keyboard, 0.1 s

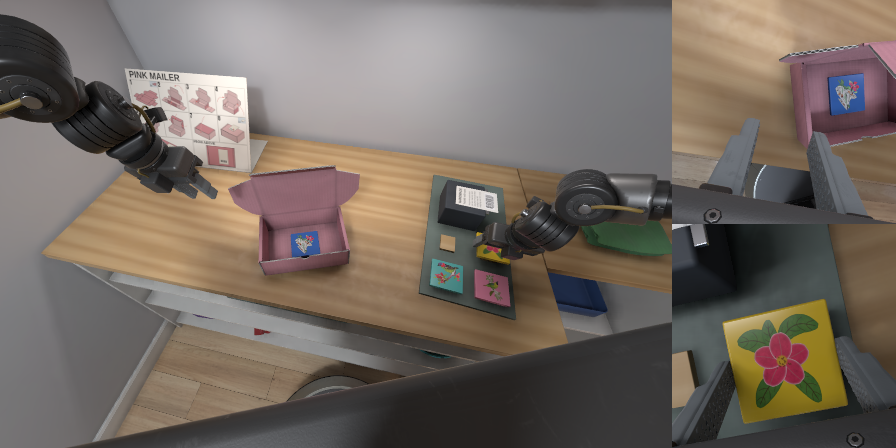R 421 597 373, 11 93 36, 96 0 -29, 79. L -281 398 383, 21 95 24, 97 -17 -18, 39. Head -10 53. Camera 649, 0 80 60, 100 0 0

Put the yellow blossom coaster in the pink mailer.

R> a20 r16 w3 q2 x6
